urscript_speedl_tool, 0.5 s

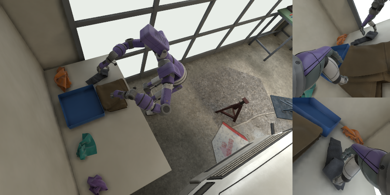R -228 1414 1023, -2 100 -1, -93 -2 -37, 73, tips 15 3 124, 21 91 126, 4 91 126, -13 91 121. L -66 1305 679, -16 99 5, 93 17 -31, 51, tips 15 -14 124, 21 -80 126, 4 -80 126, -12 -81 122. Base. Camera 1469, 13 87 47, 99 -15 0

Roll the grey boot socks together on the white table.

speedl(in_tool([-0.001, -0.002, 0.060, -0.09, 0.00, 0.00]), a=5) # right
rq_move(34) # right
set_thumb([0.000, -0.010, 0.000]) # right
set_index([0.000, 0.011, 0.000]) # right
set_middle([0.000, 0.012, 0.000]) # right
set_ring([0.000, 0.011, 0.001]) # right
speedl(in_tool([0.000, 0.000, 0.000, 0.00, 0.00, 0.00]), a=5) # left
rq_move(118) # left
set_thumb([0.000, 0.000, 0.000]) # left
set_index([0.000, 0.000, 0.000]) # left
set_middle([0.000, 0.000, 0.000]) # left
set_ring([0.000, 0.000, 0.000]) # left
set_base([0.000, 0.000, 0.000])
